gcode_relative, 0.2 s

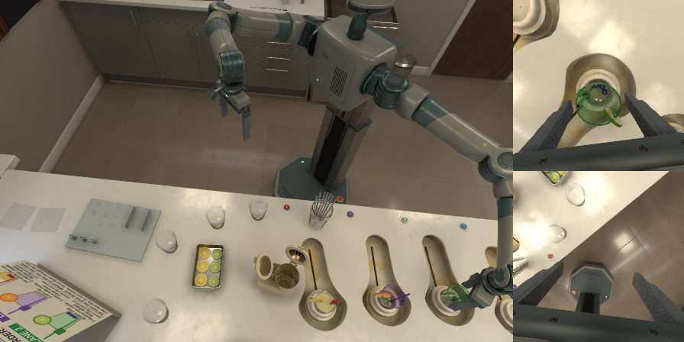R 622 1 396, 0 0 -100, 0 -100 0, 128. L 278 906 72, 0 0 -100, 99 15 0, 96. Base. Camera 1007 631 1202, -34 -44 -83, -80 60 1

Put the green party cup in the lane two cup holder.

T2 G91 G1 X-0.2 Y-1.0 Z39.2
